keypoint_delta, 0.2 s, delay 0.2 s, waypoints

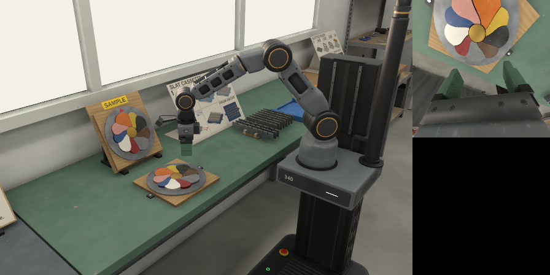R -82 604 1198, -1 100 1, -1 -1 100, 80. Base. Camera 755, -1 43 90, 100 2 0

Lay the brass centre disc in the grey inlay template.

R505499498502502489502500515 B501500500
